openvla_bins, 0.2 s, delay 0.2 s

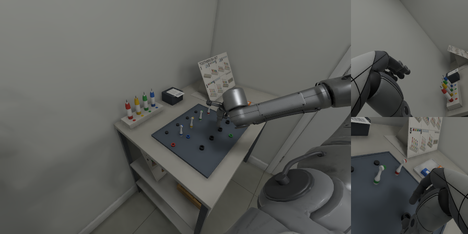R 220 23 732, -9 76 65, 33 -59 73, 17, tips 16 27 122, 17 75 124, 7 47 80, -11 44 71. L -461 10 287, 21 22 95, -29 95 -16, 104, tips 9 10 133, 25 -112 135, 6 -113 135, -11 -113 131. Base. Head -32 37. Camera 551, 0 -80 -61

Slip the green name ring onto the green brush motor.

148 143 131 128 138 136 41 128 128 128 128 128 128 128 128 128 128 128 128 128 128 128 128 128 128 255 128 128 128 128 128 128 128 128 128 128 128 128 128 128 128 128 128
